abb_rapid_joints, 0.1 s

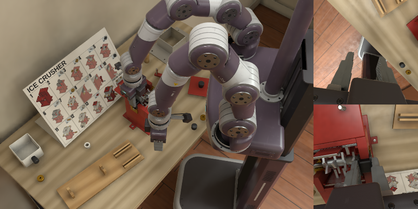R joints -29 39 19 93 1 30 -122, 420 10 163, -2 0 -100, 49 87 -1, 23. L joints 5 7 18 138 0 17 0, 291 212 242, 0 0 -100, 10 -100 0, 44. Torso joints 824. Base. Camera 186 820 1364, 10 -55 -83, -98 -18 0
T_ROB_R: MoveAbsJ [-28.8,38.6,19.3,92.9,0.5,30.3,-122.3], vmax, fine, tool0;
T_ROB_R: g_MoveTo 22.8;
T_ROB_L: MoveAbsJ [5.5,6.8,17.7,138.1,0.0,17.1,0.2], vmax, fine, tool0;
T_ROB_L: g_MoveTo 43.6;
Set_torso [823.8];
Set_base [0.0,0.0,0.0];

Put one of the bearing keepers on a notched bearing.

T_ROB_R: MoveAbsJ [-28.7,39.5,19.8,92.5,0.6,29.1,-122.4], vmax, fine, tool0;
T_ROB_R: g_MoveTo 0.1;
Set_base [0.1,-0.1,0.0];
